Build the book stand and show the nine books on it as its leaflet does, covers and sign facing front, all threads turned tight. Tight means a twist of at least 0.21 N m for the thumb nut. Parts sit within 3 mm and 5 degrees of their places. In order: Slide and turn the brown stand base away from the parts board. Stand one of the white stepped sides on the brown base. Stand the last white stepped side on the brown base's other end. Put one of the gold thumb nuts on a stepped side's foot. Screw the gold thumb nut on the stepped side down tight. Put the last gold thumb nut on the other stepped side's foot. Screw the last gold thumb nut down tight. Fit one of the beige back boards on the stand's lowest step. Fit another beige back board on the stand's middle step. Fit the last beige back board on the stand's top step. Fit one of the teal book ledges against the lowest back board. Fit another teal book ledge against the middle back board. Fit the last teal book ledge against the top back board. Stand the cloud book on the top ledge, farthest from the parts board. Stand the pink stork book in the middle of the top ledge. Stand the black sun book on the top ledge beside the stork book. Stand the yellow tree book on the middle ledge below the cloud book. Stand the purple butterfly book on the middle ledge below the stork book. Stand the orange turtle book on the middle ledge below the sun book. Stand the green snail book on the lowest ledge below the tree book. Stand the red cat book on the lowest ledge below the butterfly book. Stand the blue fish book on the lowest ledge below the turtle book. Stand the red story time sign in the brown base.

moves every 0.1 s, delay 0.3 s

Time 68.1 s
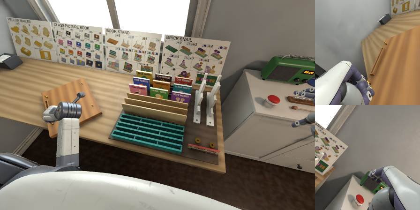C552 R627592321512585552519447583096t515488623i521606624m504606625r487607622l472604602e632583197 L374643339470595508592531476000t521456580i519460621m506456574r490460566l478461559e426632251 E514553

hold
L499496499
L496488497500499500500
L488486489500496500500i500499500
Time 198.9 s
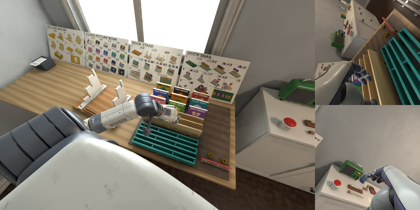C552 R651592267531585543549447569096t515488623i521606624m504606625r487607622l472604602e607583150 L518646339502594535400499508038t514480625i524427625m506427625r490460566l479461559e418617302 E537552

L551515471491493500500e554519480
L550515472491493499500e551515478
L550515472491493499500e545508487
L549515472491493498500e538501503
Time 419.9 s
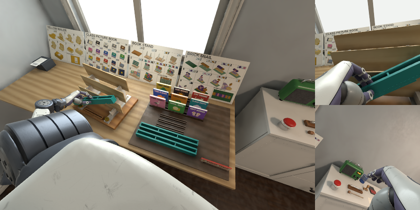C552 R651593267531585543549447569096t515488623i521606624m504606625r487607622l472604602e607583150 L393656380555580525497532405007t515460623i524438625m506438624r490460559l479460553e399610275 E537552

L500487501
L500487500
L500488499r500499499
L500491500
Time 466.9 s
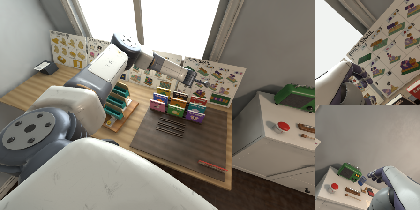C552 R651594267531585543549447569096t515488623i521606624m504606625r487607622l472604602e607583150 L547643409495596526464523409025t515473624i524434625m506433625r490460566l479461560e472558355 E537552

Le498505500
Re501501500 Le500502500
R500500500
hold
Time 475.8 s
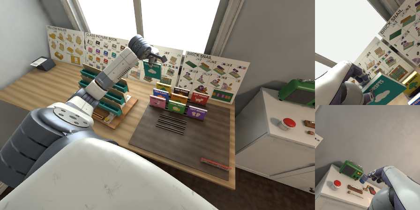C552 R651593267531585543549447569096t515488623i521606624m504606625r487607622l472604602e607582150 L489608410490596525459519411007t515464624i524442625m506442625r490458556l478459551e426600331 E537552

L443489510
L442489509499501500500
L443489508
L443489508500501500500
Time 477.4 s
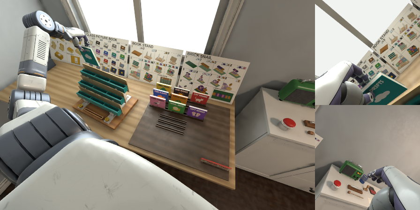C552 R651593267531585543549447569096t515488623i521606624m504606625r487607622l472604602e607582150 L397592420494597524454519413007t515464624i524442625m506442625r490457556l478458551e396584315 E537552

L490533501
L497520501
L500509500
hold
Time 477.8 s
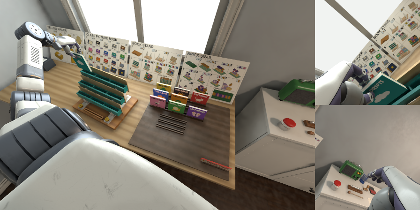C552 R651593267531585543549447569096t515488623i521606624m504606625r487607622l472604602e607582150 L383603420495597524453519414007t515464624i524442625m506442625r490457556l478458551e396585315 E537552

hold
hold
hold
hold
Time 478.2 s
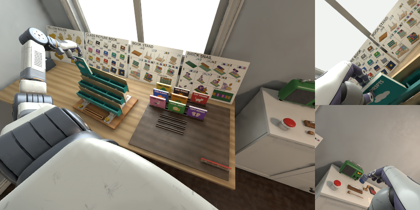C552 R651593267531585543549447569096t515488623i521606624m504606625r487607622l472604602e607582150 L383607420494597524453519414007t515464624i524442625m506442625r490457556l478458551e397587315 E537552

L501499499
L501499499500501500500
hold
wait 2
L501501501
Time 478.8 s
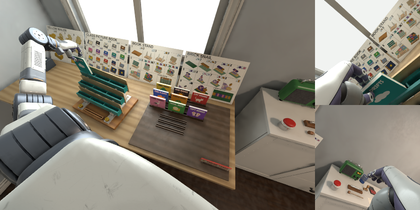C552 R651593267531585543549447569096t515488623i521606624m504606625r487607622l472604602e607582150 L383607420494597524453519414007t515464624i524442625m506442625r490457556l478458551e397587315 E537552

L502502503499499500500
L502502504
L502502505499499499500
L503502504
L503502504
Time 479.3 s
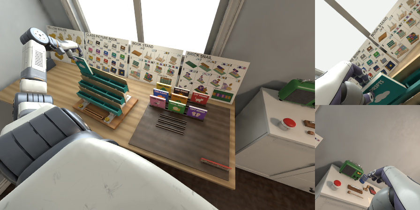C552 R651593267531585543549447569096t515488623i521606624m504606625r487607622l472604602e607582150 L384607420494597523453518414007t515464624i524442625m506442625r490457556l478458551e397586315 E537552

L502503502
L501504501
L500504500
L500503500
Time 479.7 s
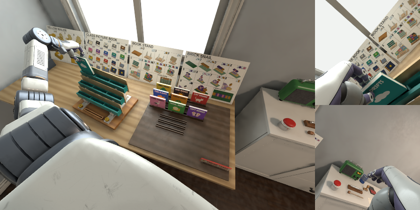C552 R651593267531585543549447569096t515488623i521606624m504606625r487607622l472604602e607582150 L385608422495597523454518413007t515464624i524442625m506442625r490457556l478458551e397586317 E537552

L499502501
L499502501
L498501501
hold
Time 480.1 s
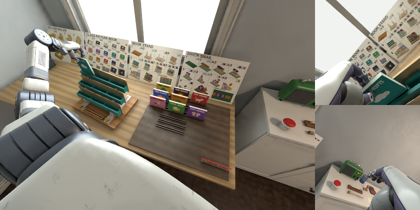C552 R651593267531585543549447569096t515488623i521606624m504606625r487607622l472604602e607582150 L385610422495597523454518413007t515464624i524442625m506442625r490457556l478458551e398586317 E537552

L500502500
L501504499500500501500
L502505498501500502500
L502505498
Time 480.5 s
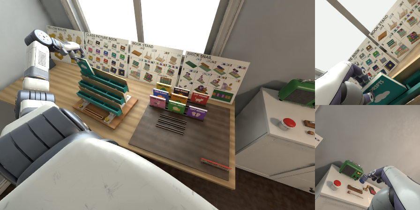C552 R651593267531585543549447569096t515488623i521606624m504606625r487607622l472604602e607582150 L384610422495597523454518413007t515464624i524442625m506442625r490457556l478458551e398586317 E537552

L502505499501500501500
L502506499500500501500
L502507499500500502500
L502506499
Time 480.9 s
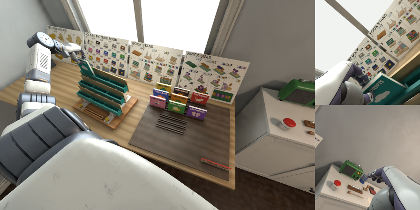C552 R651593267531585543549447569096t515488623i521606624m504606625r487607622l472604602e607582150 L385613422493597524453518413007t515464624i524442625m506442625r490457556l478458551e398588316 E537552

L501505499501500501500
L500505500
L500504500
L500502500t501483494
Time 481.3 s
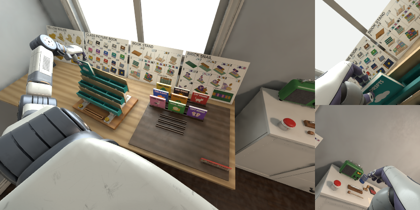C552 R651593267531585543549447569096t515488623i521606624m504606625r487607622l472604602e607582150 L385615422491597524453517413007t515464624i524442625m506442625r490457556l478458551e398589315 E537552

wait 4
L500501500
hold
hold
L500502499t501489497i499506498m500505498
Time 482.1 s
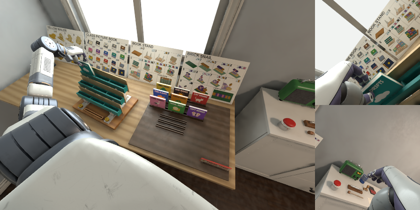C552 R651593267531585543549447569096t515488623i521606624m504606625r487607622l472604602e607582150 L385616422491597525453518413007t514464624i524442625m506442625r490457556l478458551e399590315 E537552

L499501499t500497499i500501499m500501499
L499501498t500501500i500498500m500498500
Lt500503500i500496500m500496500
Lt500504500i500496500m500496500
Lt500504500
Li500498500m500498500r500501502l500501501
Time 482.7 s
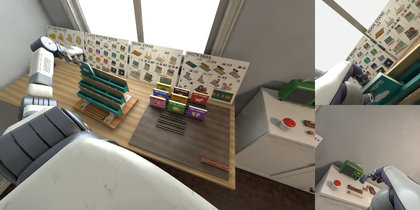C552 R651593267531585543549447569096t515488623i521606624m504606625r487607622l472604602e607582150 L385616421491597525453518413011t514466624i524440625m506440625r490457556l478458551e399590314 E537552

Lr500500504l501502505
Lt501501500m500499500r500501504l500501503
Li500499500r500503504l501502505
Lr500502504
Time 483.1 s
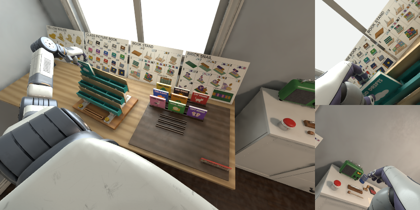C552 R651593267531585543549447569096t515488623i521606624m504606625r487607622l472604602e607582150 L385617421491597524453518413018t514470624i524437625m506437625r490458557l478458552e399591314 E537552

Lr500502503
Lr500500502l500500502
Lr500500502
L500499500
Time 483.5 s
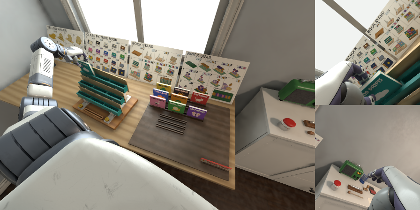C552 R651593267531585543549447569096t515488623i521606624m504606625r487607622l472604602e607582150 L385617421491597524453518413020t515471624i524436625m506436625r490460563l479461557e399591314 E537552

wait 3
L500490500
L500479500
L502470499
L506470498
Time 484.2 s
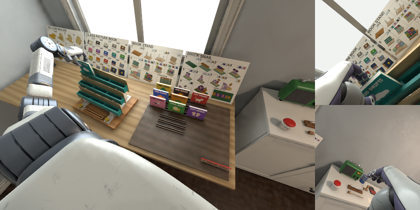C552 R651593267531585543549447569096t515488623i521606624m504606625r487607622l472604602e607582150 L385616421491597525453518413020t515471624i524436625m506436625r490460565l478461559e399591314 E537552

L517475495499499499500r500500501
L530483492499499498500t500503500i500498500m500497500
L543495488499499498500e500514488
L551505486499499498500e502518486
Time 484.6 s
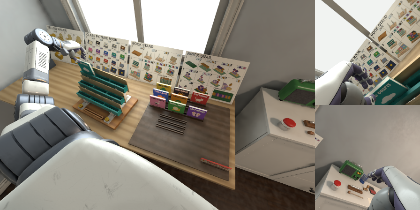C552 R651593267531585543549447569096t515488623i521606624m504606625r487607622l472604602e607582150 L386606421491596525453518413020t515471624i524436625m506436625r490460565l478461559e397587315 E537552

L554511484499498497500
L555511485499498497500
L556512484498498497500
R500500500 L556512485498499497500
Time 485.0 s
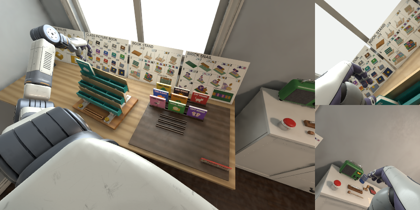C552 R651593267531585543549447569096t515488623i521606624m504606625r487607622l472604602e607582150 L401603417492597523455518412025t515473624i524434625m506433625r490460566l478461559e397591311 E537552

L554512485499499497500
L555512485499499497500
L555511484499498497500
L555511484499498497500
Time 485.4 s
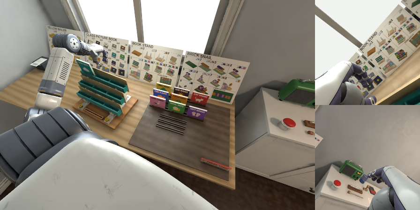C552 R651593267531585543549447569096t515488623i521606624m504606625r487607622l472604602e607582150 L424608411496598521458518411025t515473624i524434625m506433625r490460566l478461559e400599307 E537552

L554512485499498497500
L555512485499499497500
L554512485499499497500
L554512484499499497500
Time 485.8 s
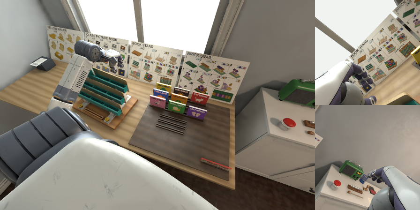C552 R651593267531585543549447569096t515488623i521606624m504606625r487607622l472604602e607582150 L446612405498598520461518410025t515473624i524434625m506433625r490460566l478461559e405604307 E537552

L553515485499498498500
L552518485499498498500
L551524486499498497500
L548530487
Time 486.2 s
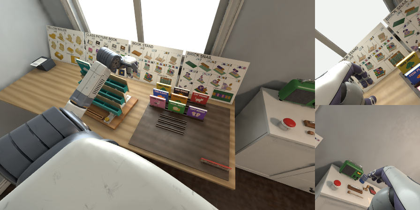C552 R651593267531585543549447569096t515488623i521606624m504606625r487607622l472604602e607582150 L468617399502598519464519409025t515473624i524434625m506433625r490460566l478461559e413610309 E537552

L542538488499499498500
L534544490500499498500
L525549492
L515548495500500499500
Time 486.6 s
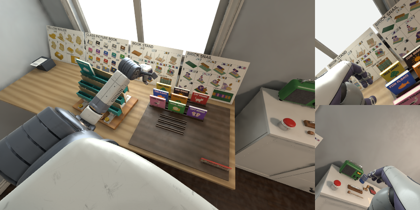C552 R651593267531585543549447569096t515488623i521606624m504606625r487607622l472604602e607582150 L489626394504598518467519408025t515473624i524434625m506433625r490460566l478461559e424617309 E537552

L507539498
L503528499
L501513500
L500505500
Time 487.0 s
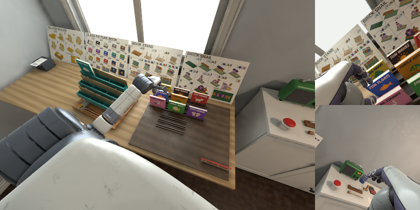C552 R651593267531585543549447569096t515488623i521606624m504606625r487607622l472604602e607582150 L499644391506598518468519407025t515473624i524434625m506433625r490460566l478461559e432624303 E537552

hold
hold
hold
L499506500
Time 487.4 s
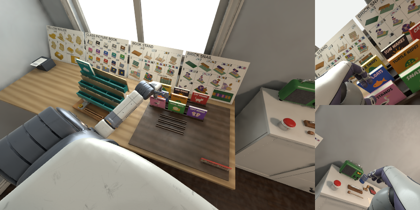C552 R651593267531585543549447569096t515488623i521606624m504606625r487607622l472604602e607582150 L500652391506598518468519407025t515473624i524434625m506433625r490460566l478461559e433625300 E537552

L499513500
L500518500
L500517500t500495500i500504500m500505500
L500515500
L500512500i500504500m500505500
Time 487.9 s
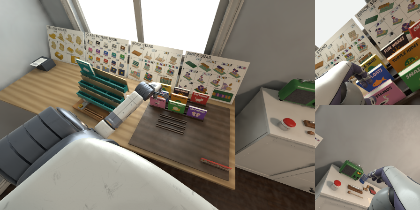C552 R651593267531585543549447569096t515488623i521606624m504606625r487607622l472604602e607582150 L500654391506598518468519407025t515473624i524434625m506433625r490460566l478461559e433626300 E537552

L500507500t500497500i500504500m500505500
Lt500497500i500504500m500505500
Lt500497500i500504500m500505500
Lt500496500i500504500m500505500
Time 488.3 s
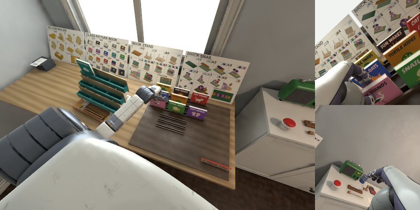C552 R651593267531585543549447569096t515488623i521606624m504606625r487607622l472604602e607582150 L500660391506598518468519407016t515469624i524438625m506438625r490460566l478461559e434627298 E537552

Lt500501500i500504500m500499500
Lt500499500i499500500m500501499
Lt501491498i499502499m500505498r500499499
Lt501484495i499506498m499508497r500500497l501500497
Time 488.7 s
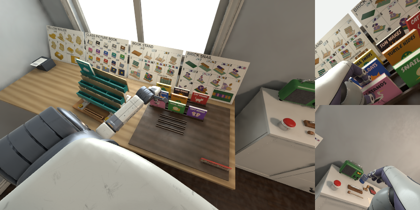C552 R651593267531585543549447569096t515488623i521606624m504606625r487607622l472604602e607582150 L500661391506598518468519407010t515467625i524442625m506443626r490460566l478461559e434627298 E537552

Lt502481493i499509497m499510496
Lm499510495r500500497
Lt502482493m500511495r500500497l501499498
Lr500500497l501499498
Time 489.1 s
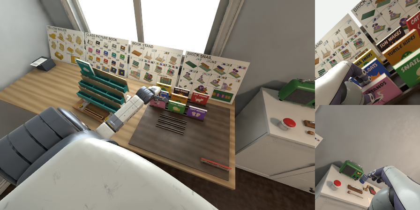C552 R651593267531585543549447569096t515488623i521606624m504606625r487607622l472604602e607582150 L500661391506598518468519407008t515466624i524443625m506443626r490460565l478461558e434627298 E537552

Li498509497r500500497l500500498
L500494500r500499497l500500498
L500485500
L499471501r500499498l500499498
L497458503
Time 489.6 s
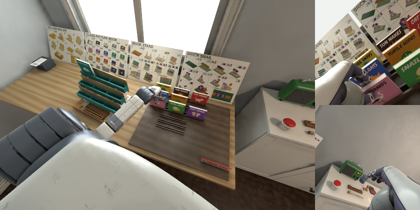C552 R651593267531585543549447569096t515488623i521606624m504606625r487607622l472604602e607582150 L500661391506598518468519407007t515466624i524444625m507444625r490460560l479460554e434627298 E537552

L491450507
L484447512m498509496r500499499l500499499
L476449516500501501500
L470451519500502501500
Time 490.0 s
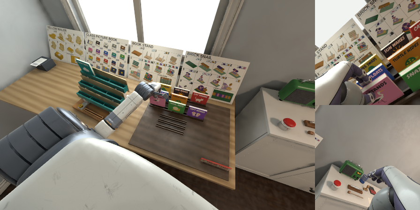C552 R651593267531585543549447569096t515488623i521606624m504606625r487607622l472604602e607582150 L500651391506598518468519407007t516466624i524444625m507444625r490459558l479459552e433625301 E537552

L463455521500502501500r499499499
L459461520500502501500
L455463520500502501500
L453465518499502500500
